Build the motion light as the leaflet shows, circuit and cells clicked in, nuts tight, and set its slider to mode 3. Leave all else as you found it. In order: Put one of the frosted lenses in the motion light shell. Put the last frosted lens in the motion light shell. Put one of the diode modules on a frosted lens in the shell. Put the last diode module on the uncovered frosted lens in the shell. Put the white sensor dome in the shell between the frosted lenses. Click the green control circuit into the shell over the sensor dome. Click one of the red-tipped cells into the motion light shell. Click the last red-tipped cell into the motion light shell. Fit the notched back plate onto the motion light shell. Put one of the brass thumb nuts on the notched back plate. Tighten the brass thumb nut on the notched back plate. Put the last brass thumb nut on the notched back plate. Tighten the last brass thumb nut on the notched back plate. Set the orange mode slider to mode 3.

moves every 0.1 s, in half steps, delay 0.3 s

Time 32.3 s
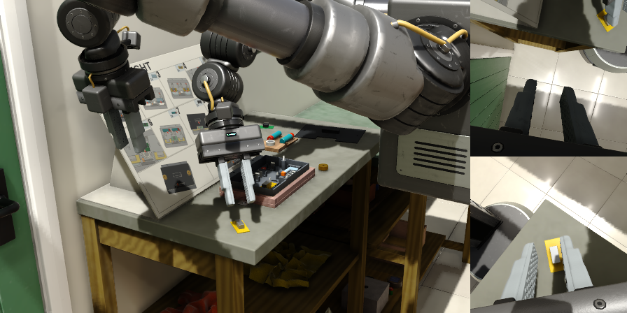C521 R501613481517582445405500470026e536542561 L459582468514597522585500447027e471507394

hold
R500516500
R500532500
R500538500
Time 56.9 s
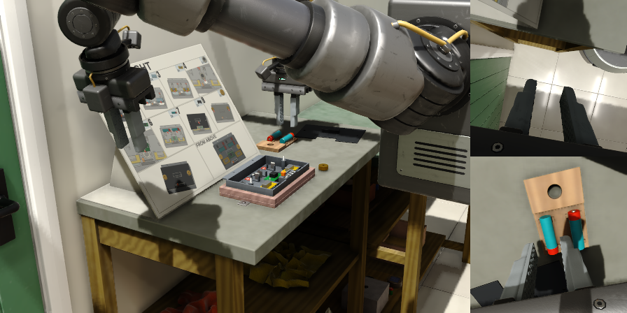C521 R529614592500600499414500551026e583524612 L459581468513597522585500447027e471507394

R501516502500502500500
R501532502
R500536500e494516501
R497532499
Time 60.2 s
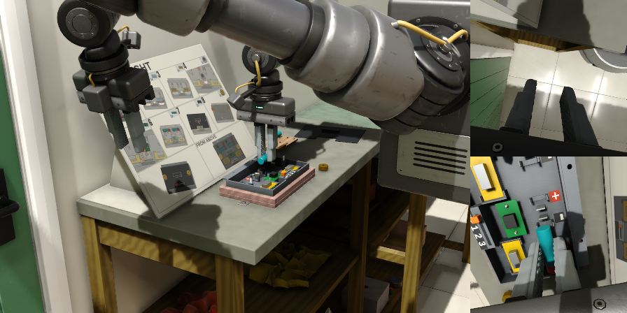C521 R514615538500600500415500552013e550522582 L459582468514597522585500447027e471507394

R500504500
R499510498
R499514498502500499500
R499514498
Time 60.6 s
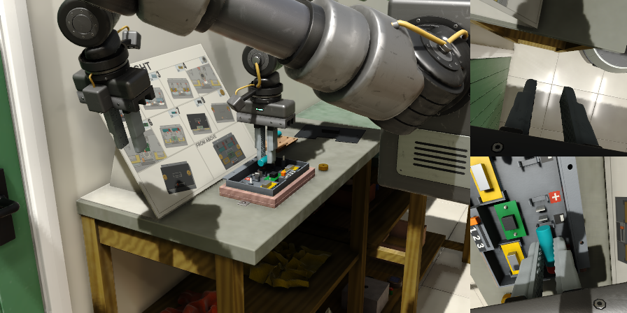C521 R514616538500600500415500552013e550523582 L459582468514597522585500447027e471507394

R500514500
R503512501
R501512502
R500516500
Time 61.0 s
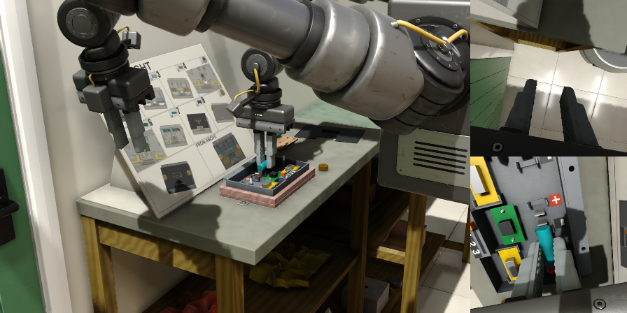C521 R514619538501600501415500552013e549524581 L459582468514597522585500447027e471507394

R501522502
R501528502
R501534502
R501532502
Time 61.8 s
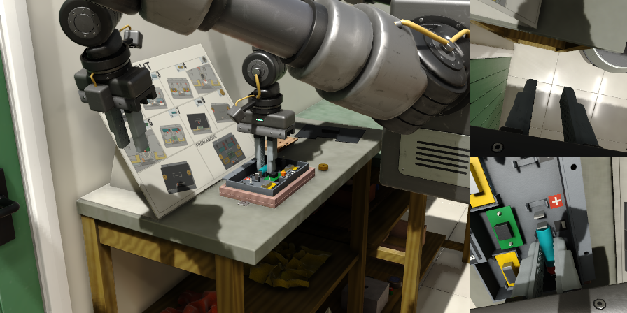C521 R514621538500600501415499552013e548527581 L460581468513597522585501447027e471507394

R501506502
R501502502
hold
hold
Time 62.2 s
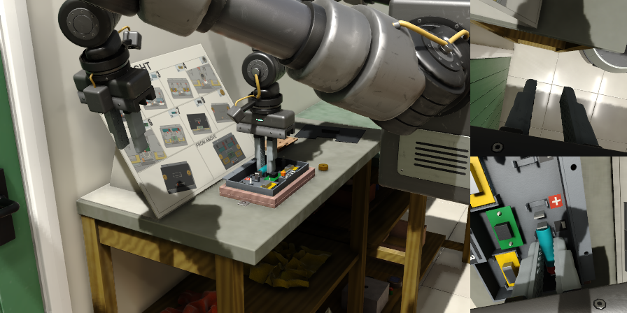C521 R514621538500600501415500552013e548527581 L460582468513597522585500447027e471507394

R500500500500500500510
R500500500500500500508
hold
hold
R502490499
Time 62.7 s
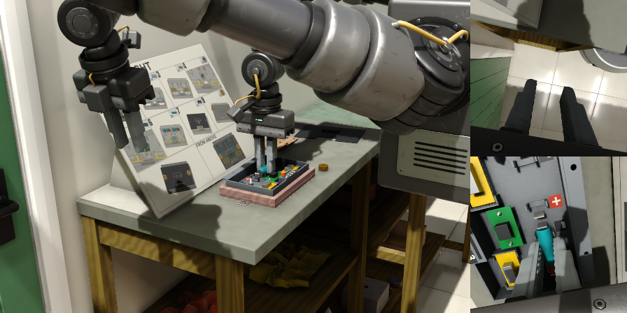C521 R514621538501600501415500552013e548527581 L459581468513597522585500447027e471507394

R503470501
R501458513
R504458535
R509472562500500500506
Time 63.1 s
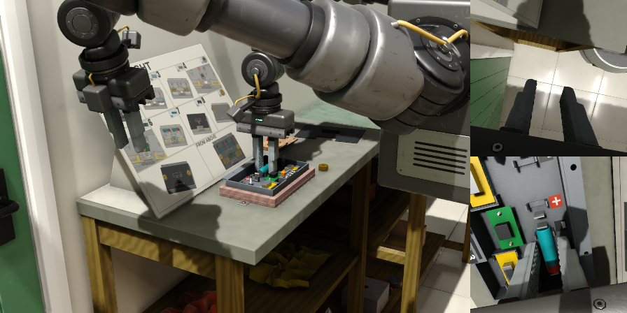C521 R514621538501600501415500552021e548526581 L459581468514597522585500447027e471507394

R512490586
R513500599e551492558
R513502604e556492558
R513502604500500500500
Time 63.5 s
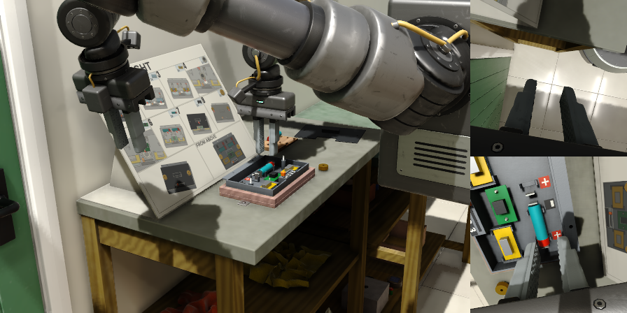C521 R515613542500600501415500552021e553521586 L459582468514597522585500447027e471507394

R513504604
R513504604
R512504602
R511502592
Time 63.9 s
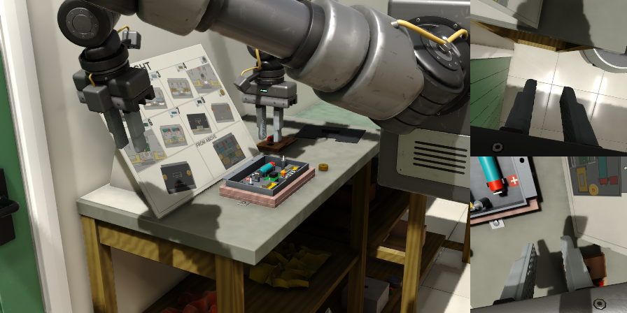C521 R518613566500600500415500552027e564520597 L459582468514597522585500447027e471507394

R510502578
R507502559
R506500541
R504500523
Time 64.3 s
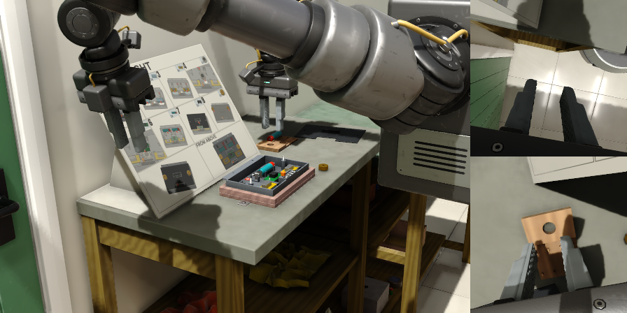C521 R520614587500600500415500552027e574521605 L459581468514597522585500447027e471507394

hold
hold
hold
R498516501
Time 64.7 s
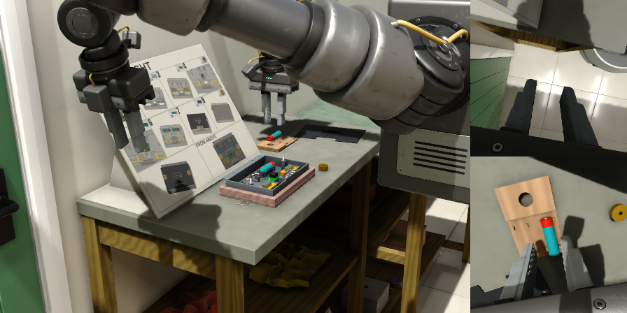C521 R522614596500600500415500552027e577521608 L459582468514597522585500447027e471507394

R498532501
R499536503
R501532502
R500526500
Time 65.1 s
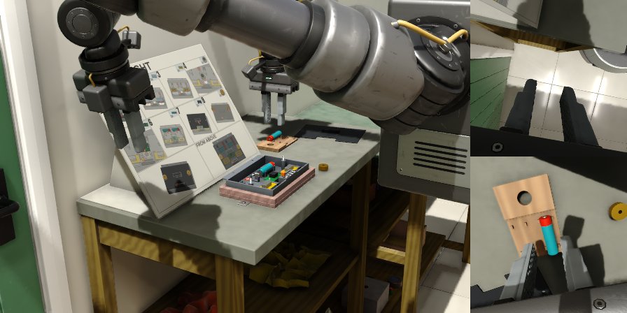C521 R522614596500600500415500552027e577522608 L459582468514597522585500447027e471507394

R502522499498500501480
R500512500
hold
hold
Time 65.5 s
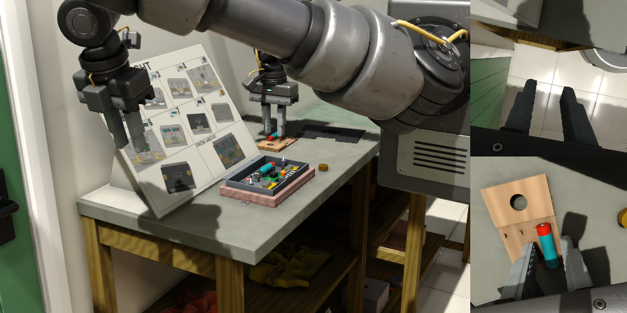C521 R522622597501600500415500552027e576527608 L459582468514597522585500447027e471507394

R500496500
R502478499
R499456494500502500500
R493444469500510500500
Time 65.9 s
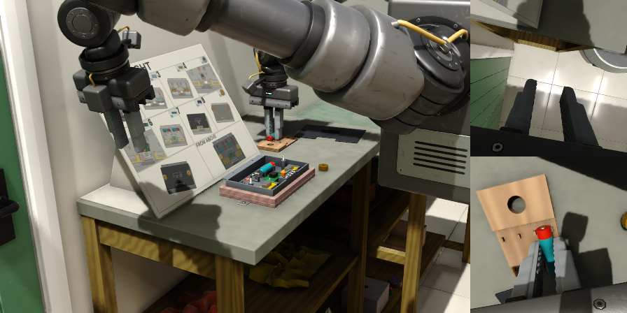C521 R522623597500600500415500552013e576528609 L459582468513597522585500447027e471507394

R487450440500520500500e481464476
R481468414502530499500
R477488400500534500500
R478500397500536500500
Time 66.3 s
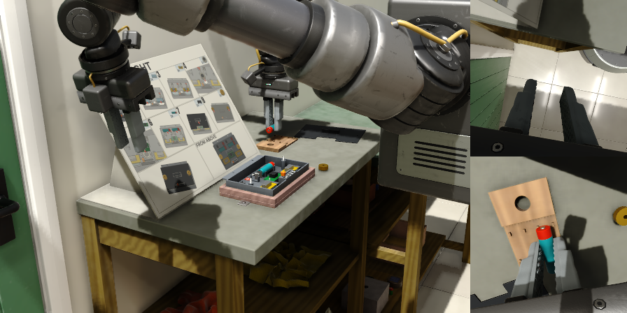C521 R521616594500600499416500555013e576523608 L459581468513597522585500447027e471507394

R480500405500538500500
R486500429500550500500e462496464
R491500454498564501500e477490474
R494500466498572501500e481498481
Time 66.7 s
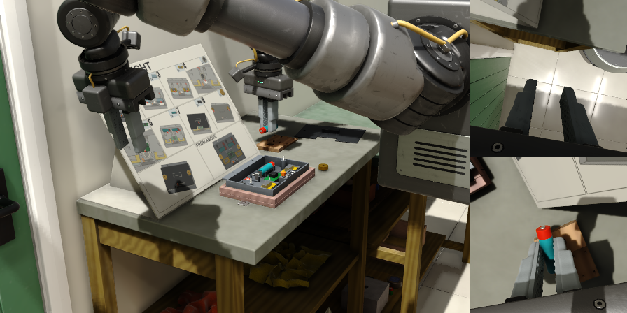C521 R517612575500600500431500572013e568521601 L459582468514597522585500447027e471507394

R495500468500572500500e483508487
R494500466500572500500e481500481
R493500465500572500500e481490476
R490498464500570500500e482494478
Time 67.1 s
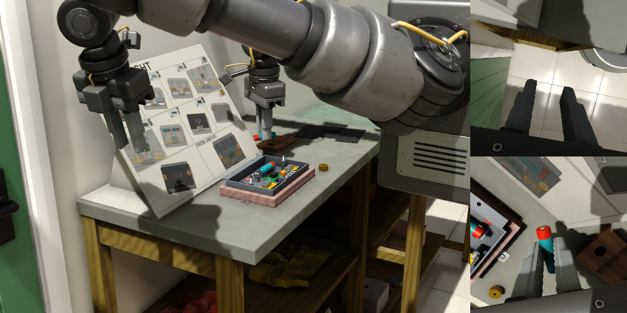C521 R514612563500600500467500595013e562520595 L459581468514597522585500447027e471507394

R492498463500570500500
R493500462500572500500e482500478
R492500463500572500500e481492472
R491500459500572500500e479498473
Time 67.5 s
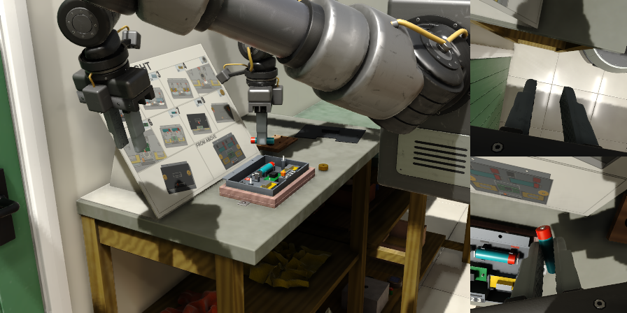C521 R513612556500600500518500598013e558520591 L459582468514597522585500447027e471507394

R491500459500570500500e479508477
R491500459500570500500e479502473
R491500459500572500500e481492469
R491498459500572500500e481496469
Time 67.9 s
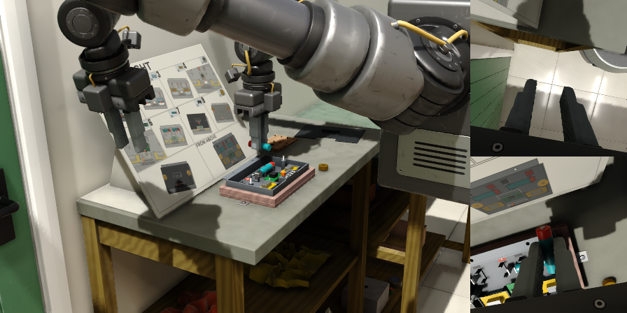C521 R511612548500600500564500577013e553520585 L459581468514597522585500447027e471507394

R491498459500572500500e482506474
R491500459500570500500e481500469
R492500460500570500500e483494468
R492500460500570500500e482504471
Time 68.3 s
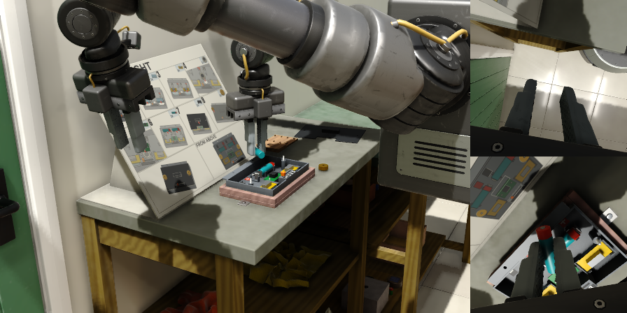C521 R509612539500600500594500535013e549520579 L459582468514597522585500447027e471507394

R491500461498570501500e483514475
R494500471500564500500e488506479
R496502481500556500500e492492479
R498512485500534500500e493494481
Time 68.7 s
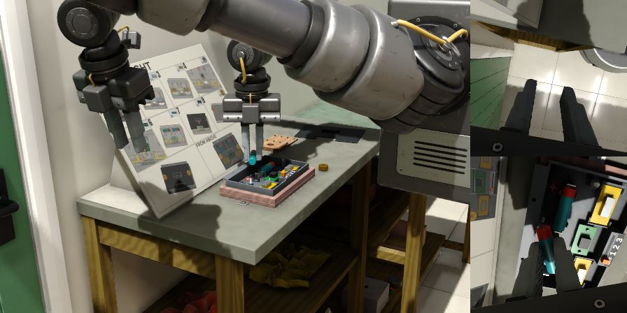C521 R507612530500600500599500485013e545520573 L459582468513597522585500447027e471507394

R498520485e491508485
R498518489
R498510497
R500504500
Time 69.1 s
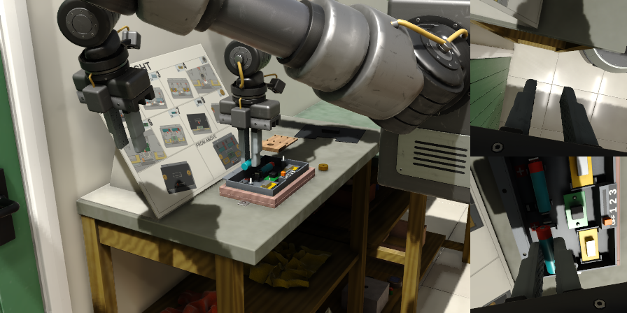C521 R506613526500600500586500449013e543520568 L459582468514597522585500447027e471507394

hold
R500500500500502500500
hold
hold
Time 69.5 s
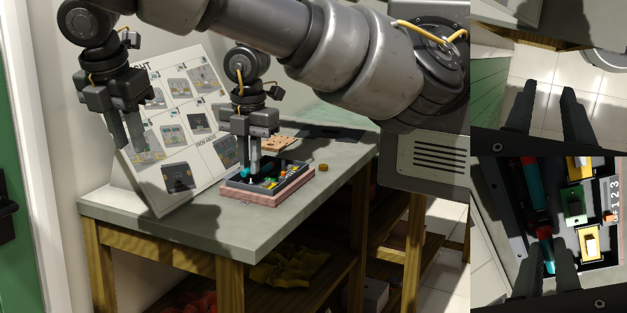C521 R506616524500600500586500448013e542522567 L459582468514597522585500447027e471507394

R502504499
R502510499498498501500
R502514499
R501514502
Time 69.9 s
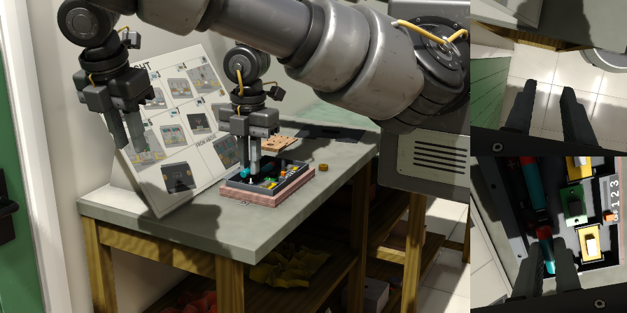C521 R506616524500600500585500448013e542522567 L459582468514597522585500447027e471507394

R500512500
R500512500
R500512500
R500514500
